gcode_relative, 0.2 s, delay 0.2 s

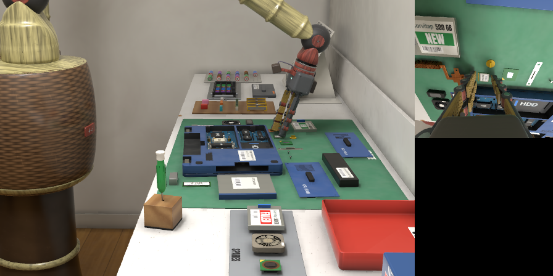R 720 222 30, -31 -4 -95, 34 -94 -7, 36. Base. Camera 939 -1521 511, -24 93 -28, 97 25 -1

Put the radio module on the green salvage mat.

G91 G1 X-0.2 Y0.1 Z17.7
